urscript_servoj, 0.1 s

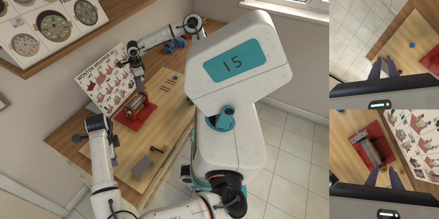R joints -30 139 15 94 -47 68 166, 463 -382 1012, 0 0 -100, 49 -87 0, 38. L joints 109 27 -92 92 -73 96 -90, 461 99 1049, 0 0 -100, 40 -92 0, 22. Torso joints 353. Base. Camera 214 401 1773, 8 -64 -77, -99 -12 0
servoj([-0.5289, 2.4287, 0.2588, 1.6341, -0.8158, 1.1785, 2.8901]) # right
rq_move(180) # right
servoj([1.8987, 0.4649, -1.5990, 1.6022, -1.2766, 1.6803, -1.5786]) # left
rq_move(211) # left
set_torso([0.353])
set_base([0.000, 0.000, 0.0000])

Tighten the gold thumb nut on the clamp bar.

servoj([-0.5286, 2.4285, 0.2597, 1.6348, -0.8168, 1.1779, 2.8890]) # right
rq_move(178) # right
set_base([0.000, 0.000, -0.0003])
